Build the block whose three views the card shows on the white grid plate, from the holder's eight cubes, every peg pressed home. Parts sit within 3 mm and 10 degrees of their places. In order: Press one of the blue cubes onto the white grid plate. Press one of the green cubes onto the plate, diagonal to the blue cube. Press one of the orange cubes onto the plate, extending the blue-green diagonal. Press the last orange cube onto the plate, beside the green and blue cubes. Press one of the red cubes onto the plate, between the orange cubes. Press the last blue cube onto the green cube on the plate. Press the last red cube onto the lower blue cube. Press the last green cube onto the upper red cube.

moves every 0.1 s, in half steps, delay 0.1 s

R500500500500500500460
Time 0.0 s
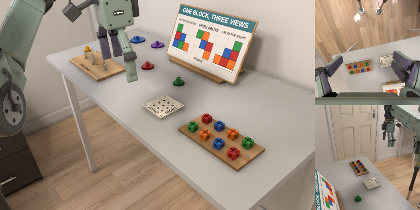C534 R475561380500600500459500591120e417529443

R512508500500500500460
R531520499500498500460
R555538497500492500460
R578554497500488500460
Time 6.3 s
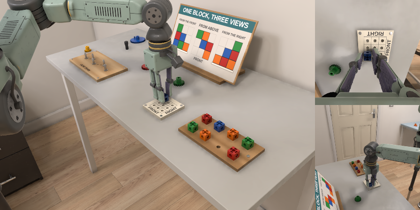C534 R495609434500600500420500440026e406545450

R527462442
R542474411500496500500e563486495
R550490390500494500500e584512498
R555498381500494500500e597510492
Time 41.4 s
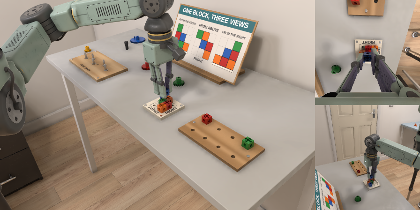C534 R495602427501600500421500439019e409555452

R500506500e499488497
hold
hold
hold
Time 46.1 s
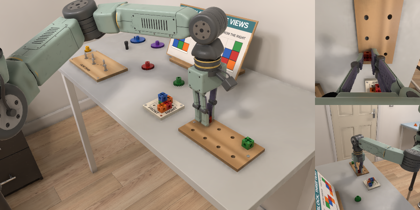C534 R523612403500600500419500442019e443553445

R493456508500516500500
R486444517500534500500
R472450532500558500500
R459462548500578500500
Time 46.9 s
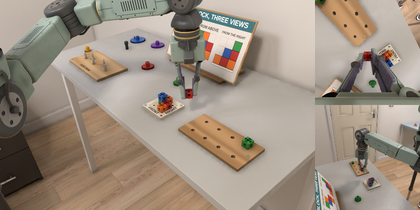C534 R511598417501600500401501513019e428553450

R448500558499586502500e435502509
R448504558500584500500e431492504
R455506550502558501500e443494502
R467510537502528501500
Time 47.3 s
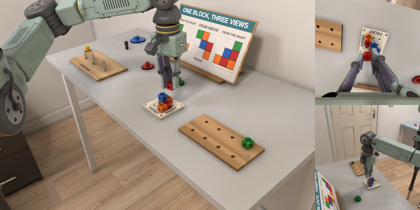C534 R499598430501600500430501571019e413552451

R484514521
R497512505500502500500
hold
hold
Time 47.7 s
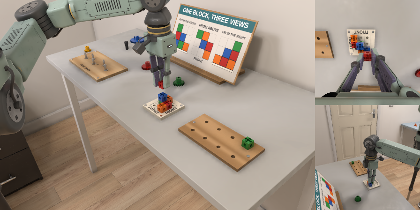C534 R495600435500600500439500579019e407553452

R500500500
hold
R500502500
R498510499
R498518499
R497518501
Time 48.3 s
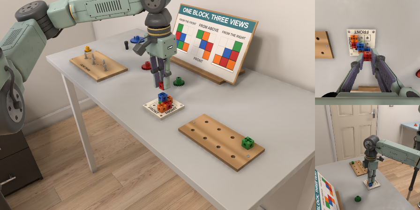C534 R495601435500600500439500579019e407554452

R500514500
R500510500
R501508498
R501506498
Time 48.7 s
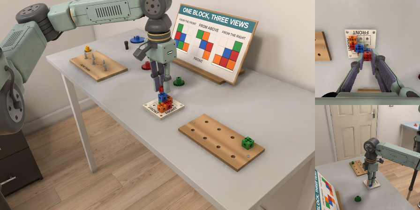C534 R495605435500600500439500579019e407556452

R500508500
R500516500
R500524500
R500526500
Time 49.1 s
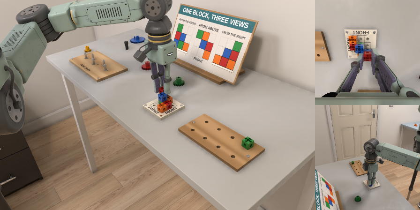C534 R495606434500600500439500579019e407556452

hold
hold
R500510500
R500504500499500502510
R500502500499500502507
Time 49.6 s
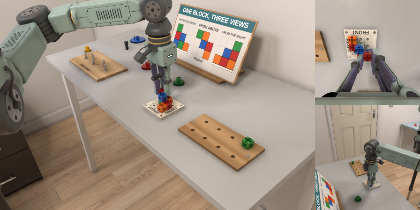C534 R495607434501600500439500579019e407557452

hold
hold
hold
hold
R500482500
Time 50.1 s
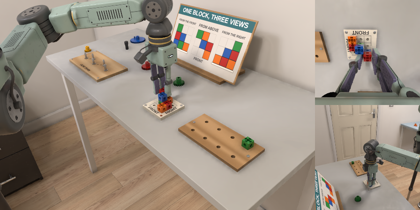C534 R495607434500600500439500579026e407557452

R502464497500500500505
R516456479
R536462458500502500500
R557474434
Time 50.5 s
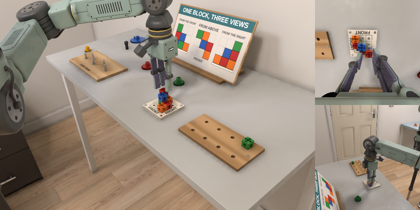C534 R496601433500600500439500579030e409553452

R571488417500502500500
R578496404500504500500
R578500404500504500500
R577502406501504498500
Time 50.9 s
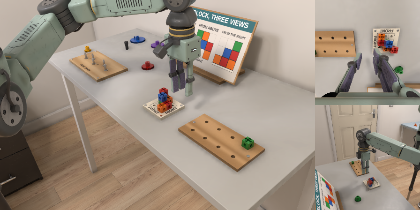C534 R511597415500600500441500581031e429549449

R579500407501504498500
R579500407
R577502406498504499500
R573510410
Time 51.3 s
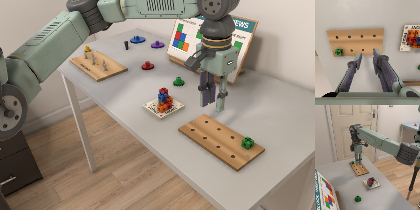C534 R529597394499600501443499582031e452547439

R567522421499502497500
R544536447
R521542475
R508530493
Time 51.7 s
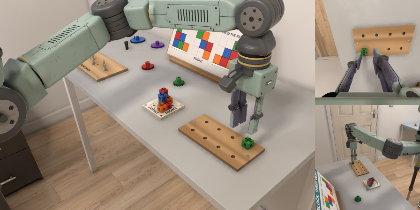C534 R542602377499600500445499583031e468549428

hold
hold
hold
hold
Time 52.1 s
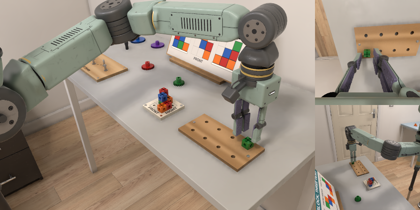C534 R543605377500600500445500583031e469551428

hold
R501518498
R503534499
R503532499500502500500
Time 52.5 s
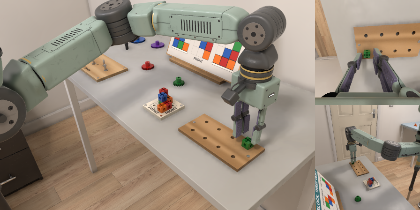C534 R543608376500600500445500583031e469551428

R500520500500502500469
R500510500
R500506500
R500502500
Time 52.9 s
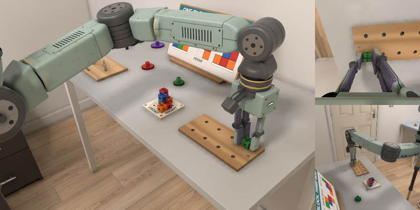C534 R544612376500600500445500584022e469554428

hold
hold
hold
hold
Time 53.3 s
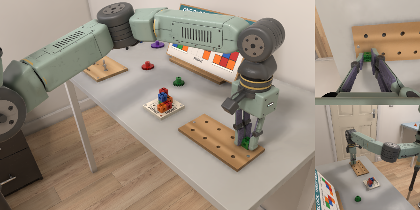C534 R544612376500600500445500584019e469554428

R500490500
R499476502
R491452511
R479438525500498500500
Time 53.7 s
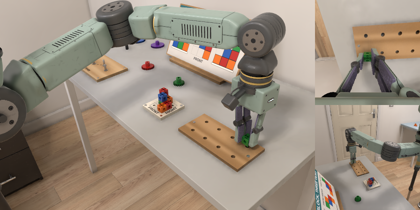C534 R543608377500600500445500584019e469553428

R457444551
R435462576499496502500
R425480590499496502500
R421492593501496503500
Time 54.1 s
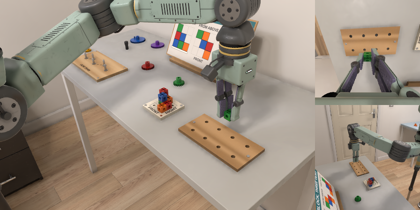C534 R532598390501600500443501582019e458547435

R420498595501496503500
R420500595
R421500593500498500500
R420500595500496500500
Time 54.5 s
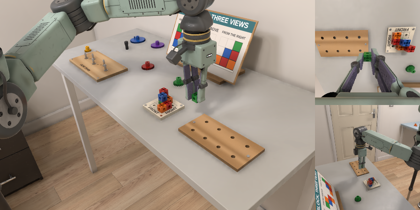C534 R515597410500600500442500581019e436548446

R421498593499496502500
R430498582501496503500
R447502564
R460504549
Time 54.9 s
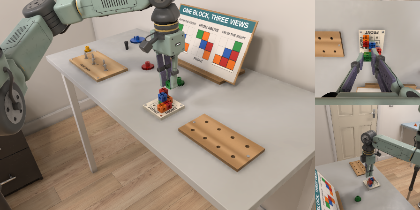C534 R499597429501600500439500579019e414551451

R479508525
R493510508
hold
hold
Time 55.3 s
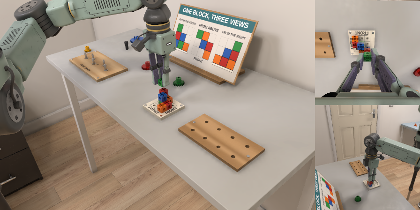C534 R495598434500600500439500579019e407553452

hold
R500508500
R500514500
R500512500
R500510500
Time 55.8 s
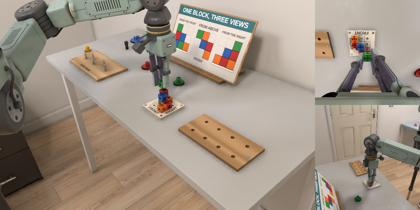C534 R495600434500600500439500579019e407553452

R500518500
R500524500
R500524500
hold
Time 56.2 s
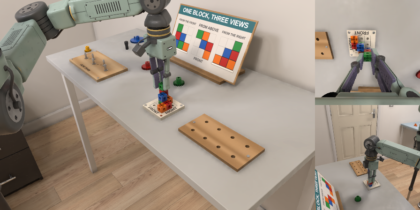C534 R495602434500600500439500579019e407554452

hold
R500510500
R500504500500502500510
R500502500500502500507
hold
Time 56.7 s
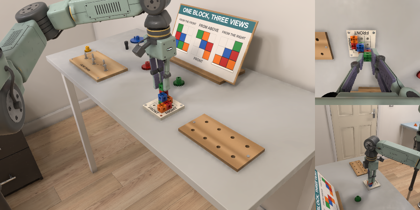C534 R495602434500600500440500580021e407555452

hold
hold
hold
R500482500
R500460500500500500534
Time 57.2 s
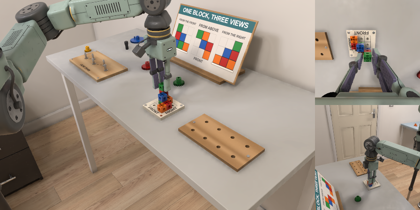C534 R495602434500600500440500580026e407555452

R498436499
R496420500
R492398498
R483388493
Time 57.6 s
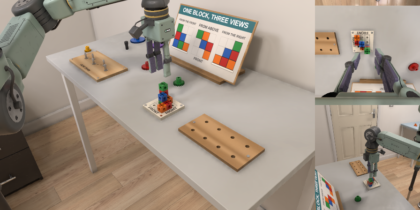C534 R494586434500600500440500580045e408548451

R460402481e476448482
R440428472
R434462471
R447492476
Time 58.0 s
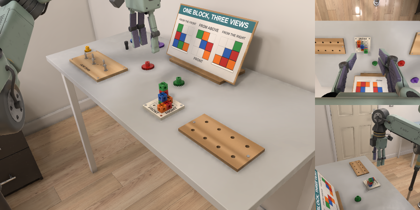C534 R484567429501600501440500580060e403538447

R469504486
hold
hold
hold
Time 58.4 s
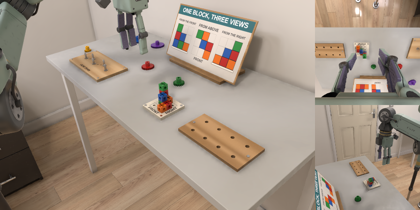C534 R479567427501600500440500580060e396538447

hold
hold
hold
hold
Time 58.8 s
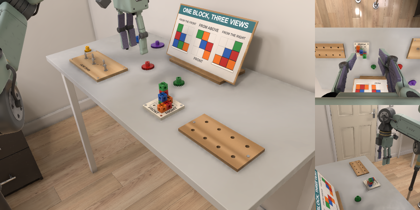C534 R479567427500600500440500580060e397538447

hold
hold
hold
hold
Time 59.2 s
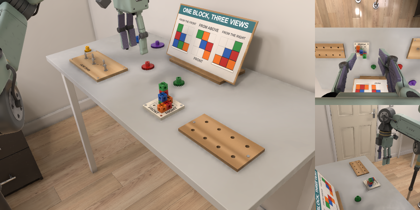C534 R479567427500600500440500580060e397538447

done
